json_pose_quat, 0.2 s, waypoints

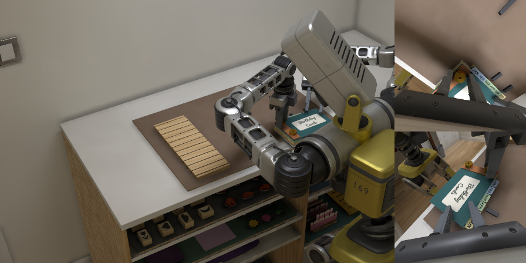R 363 -254 55, -42 67 -61, 85 53 0, 37. L 392 -121 59, 0 0 -100, 33 -94 0, 34. Base. Camera -652 1076 1172, 63 -50 -59, -65 -76 -5
{"right": {"position": [0.363, -0.254, 0.055], "rotation": [0.384, -0.435, -0.786, -0.213], "gripper": 0.037}, "left": {"position": [0.392, -0.121, 0.059], "rotation": [0.000, 0.986, 0.166, 0.002], "gripper": 0.034}, "base": [0.000, 0.000, 0.000]}

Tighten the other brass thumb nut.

{"right": {"position": [0.363, -0.255, 0.052], "rotation": [0.382, -0.437, -0.787, -0.210]}, "left": {"position": [0.391, -0.121, 0.058], "rotation": [0.000, 0.915, 0.404, 0.002]}}
